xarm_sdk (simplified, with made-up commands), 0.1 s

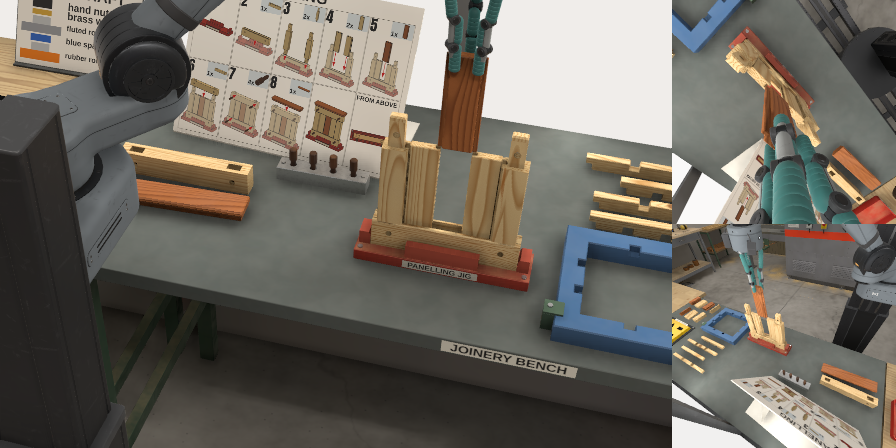R 422 -464 1174, 0 -1 -100, -100 -1 0, 22. Base. Camera -828 -593 1914, 74 18 -64, 26 -97 3
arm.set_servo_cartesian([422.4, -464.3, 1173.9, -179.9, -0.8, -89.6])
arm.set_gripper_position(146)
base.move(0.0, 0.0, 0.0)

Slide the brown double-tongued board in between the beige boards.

arm.set_servo_cartesian([422.4, -464.3, 1167.9, -179.9, -0.8, -89.6])
arm.set_gripper_position(8)
base.move(0.0, 0.2, 0.0)
